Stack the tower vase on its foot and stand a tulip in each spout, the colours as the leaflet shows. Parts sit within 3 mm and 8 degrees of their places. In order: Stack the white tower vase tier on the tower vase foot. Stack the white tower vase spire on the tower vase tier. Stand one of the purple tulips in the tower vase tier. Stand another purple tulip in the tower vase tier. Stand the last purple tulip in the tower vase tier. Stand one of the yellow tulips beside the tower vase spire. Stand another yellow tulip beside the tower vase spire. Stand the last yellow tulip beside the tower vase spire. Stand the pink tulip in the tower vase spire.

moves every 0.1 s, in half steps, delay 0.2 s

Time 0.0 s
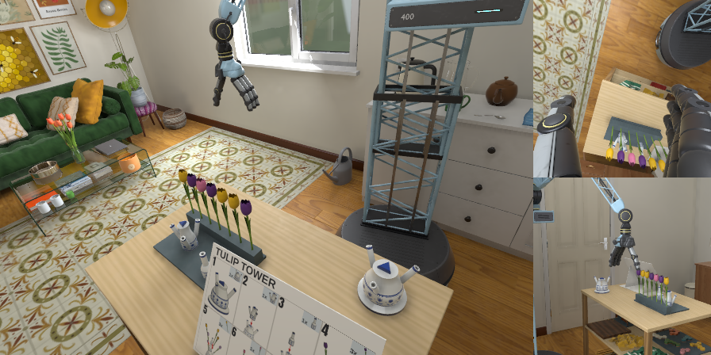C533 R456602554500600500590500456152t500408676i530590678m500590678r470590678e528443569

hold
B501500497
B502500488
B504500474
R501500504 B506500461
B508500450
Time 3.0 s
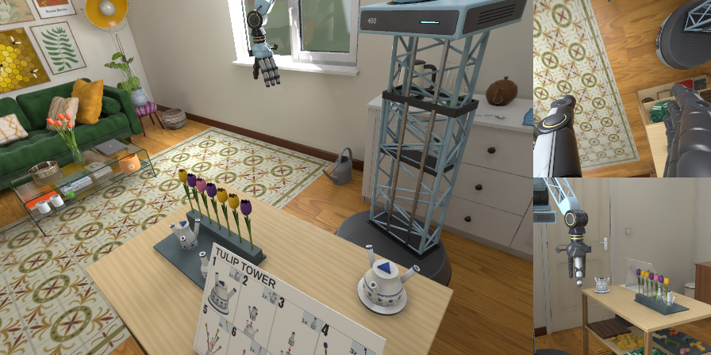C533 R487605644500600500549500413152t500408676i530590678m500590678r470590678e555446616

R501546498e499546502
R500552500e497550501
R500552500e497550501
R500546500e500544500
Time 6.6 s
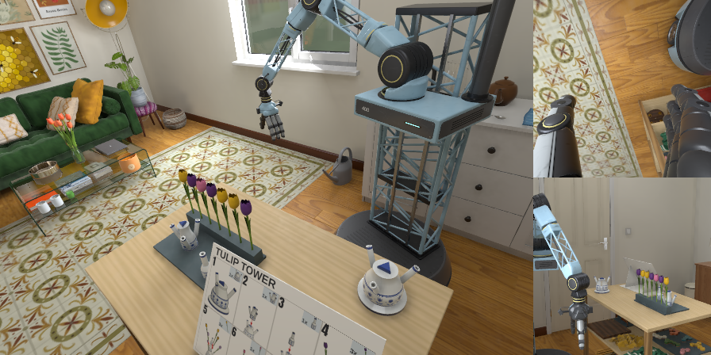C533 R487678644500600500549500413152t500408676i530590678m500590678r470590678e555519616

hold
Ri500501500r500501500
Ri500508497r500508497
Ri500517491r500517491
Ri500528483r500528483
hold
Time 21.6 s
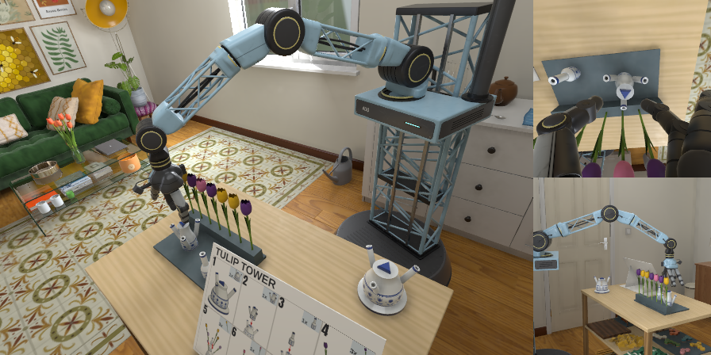C533 R409654442500600500436500577059t500457676i530624658m500540678r470624658e505533478

R500550500t500512500m500488500
R500536500t500502500m500499500
R503530497t500505498i500499500m500494499r500499500
Rt500509497i500496503m500487497r500496503
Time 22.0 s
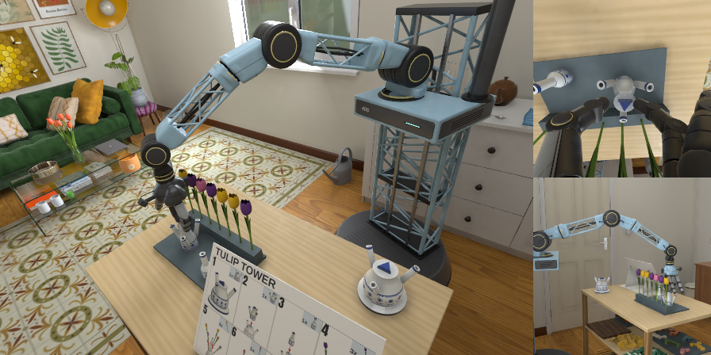C533 R408664443500600501437499578033t500470676i530624658m500526677r470624658e504539477

R506526496t500513496i500493506m500483497r500493506
Rt500508498i500495504m500489500r500495504
Rt500504499i500499501m500495501r500499501
Ri500501499r500501499
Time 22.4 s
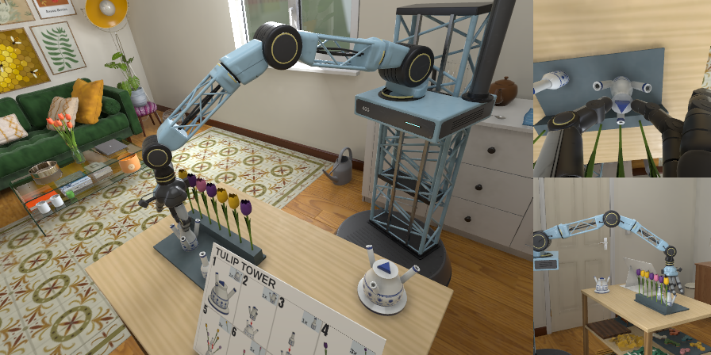C533 R408665443498600501437498578030t500472675i530615665m500525675r470615665e504539476

Ri500503498r500503498
hold
hold
hold
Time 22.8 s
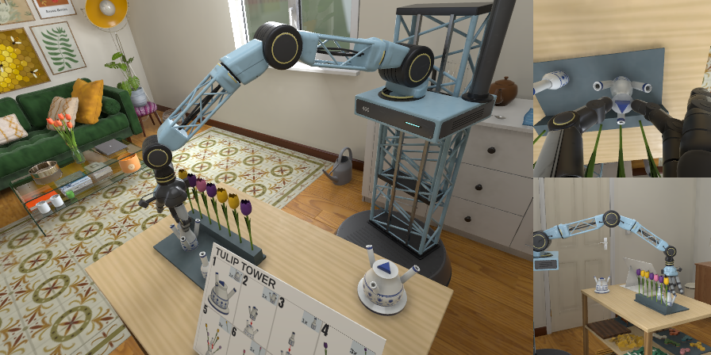C533 R408665443498600501437498578030t500472675i530616664m500525674r470616664e504539476

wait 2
R504510501t500502499i500502499m500496502r500502499
R501496504t500495500i500504497m500504503r500504497
R501496504t500488501i500506495m500512503r500506495
Rt500486501i500505495m500516502r500505495
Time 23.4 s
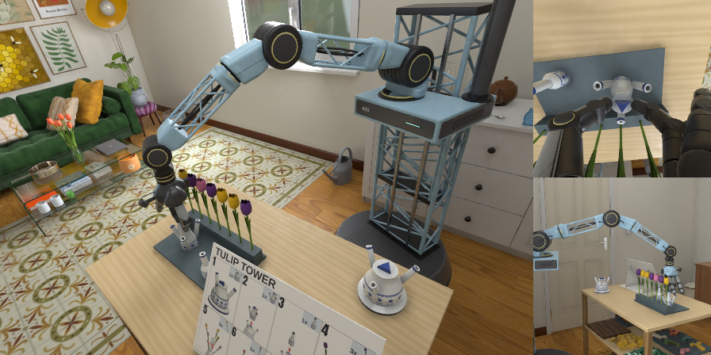C533 R408664443499600501437499578030t500471675i530619662m500525676r470619662e504538477

R501498504i500504496r500504496
R499498504498500499500i500503497r500503497
R499498502i500503497r500503497
hold
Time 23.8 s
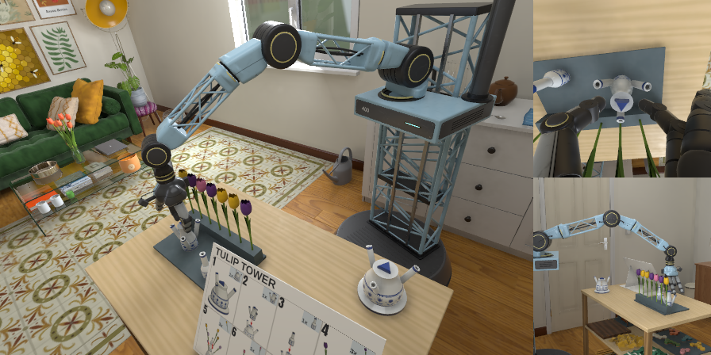C533 R408664444500600500437500578058t500458676i530621660m500540678r470621660e504538478

hold
Ri500503497r500503497
R501500498
R501500496i500503497r500503497
Ri500503497r500503497
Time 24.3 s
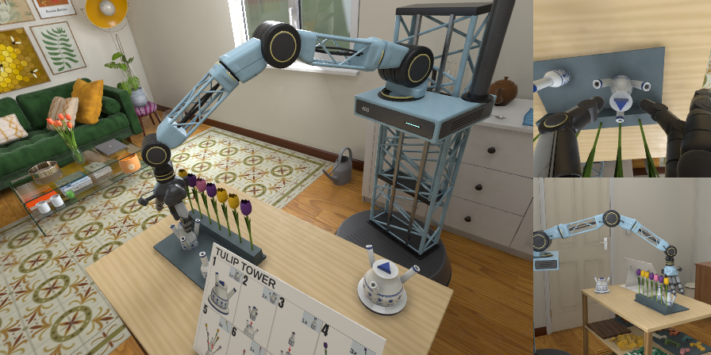C533 R408664444500600500437500578059t500458676i530619662m500540678r470619662e503538478

R503500499i500503497r500503497
Ri500507494r500503497
R500500500
R500502500t500502500m500499500r500508493
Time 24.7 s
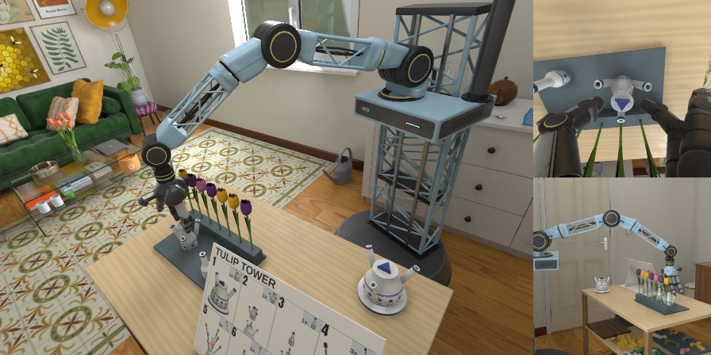C533 R409664443500600500437500578059t500458676i530618663m500540678r470617664e504538478

R500514500t500506500m500495500
R502524501t500509500m500492500
R501528503t500511500m500489500
R501522503t500512500m500489500
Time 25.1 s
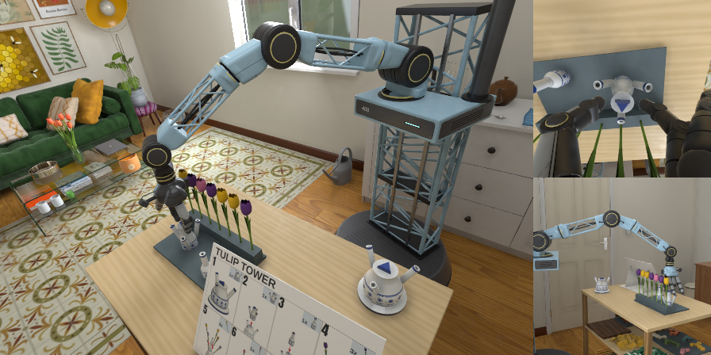C533 R409666443500600500437500578051t500462676i530625657m500536678r470621661e503539478

Rt500511499m500489500
Rt500504499i500499500m500495499r500503497
Rt500508497i500496503m500488496r500499500
Rt500513496i500493506m500480493r500496503
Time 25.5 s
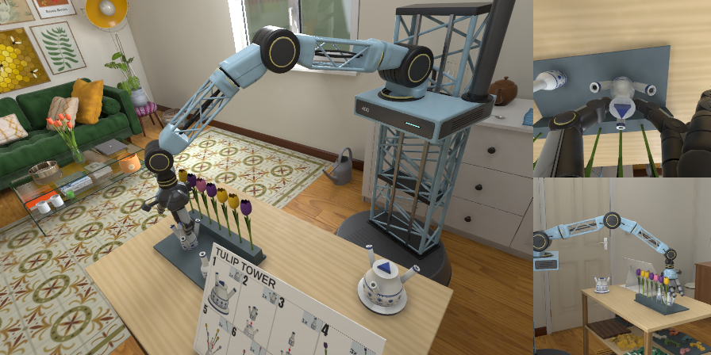C533 R409669444500600500437500578032t500472676i530624658m500527678r470621660e503541477

Rt500514495i500492506m500479492r500494505
Rt500515495i500492506m500479492r500495504
Ri500492506r500496503
Ri500492505r500496502
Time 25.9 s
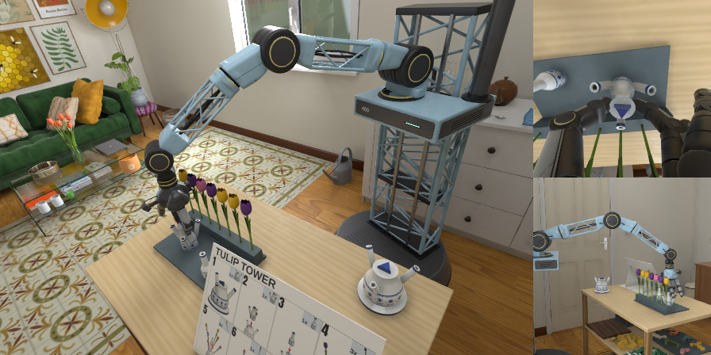C533 R409669444500600500437500578030t500473675i530615664m500526677r470613667e503541477

Ri500492505r500497502
Ri500492505r500498501
Ri500492505r500495503
Ri500492505r500496503
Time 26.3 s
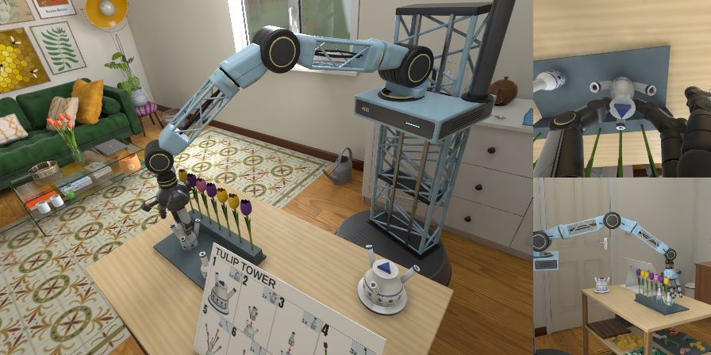C533 R409669444500600500437500578030t500473675i530606671m500526677r470609670e503541477

Ri500493503r500496502
hold
Ri500497501r500501499
Ri500498501r500498501
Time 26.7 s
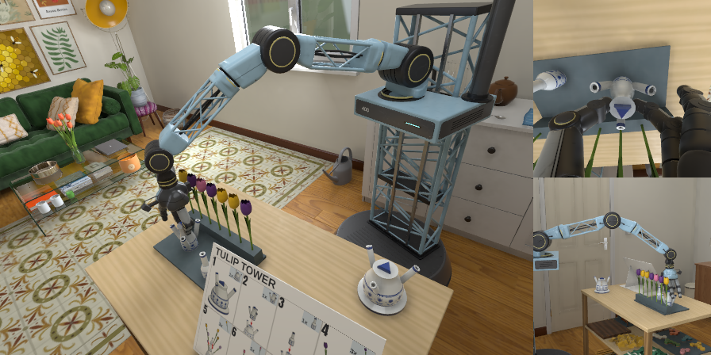C533 R409669444500600500437500578030t500473675i530596675m500526677r470603673e503541477

Rr500496502
hold
hold
R500478500500498500500r500497501
R503454497500492500500
